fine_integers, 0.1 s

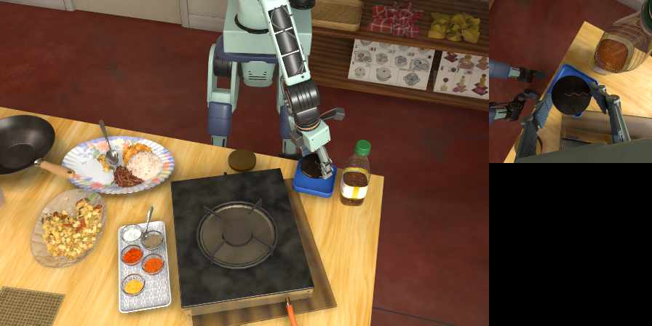R 469 182 90, -16 21 -96, 82 57 -1, 82. Camera 1434 51 1113, -68 -5 -73, -7 100 0
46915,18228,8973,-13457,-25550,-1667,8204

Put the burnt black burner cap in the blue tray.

46810,18323,7873,-13476,-25539,-1664,7304
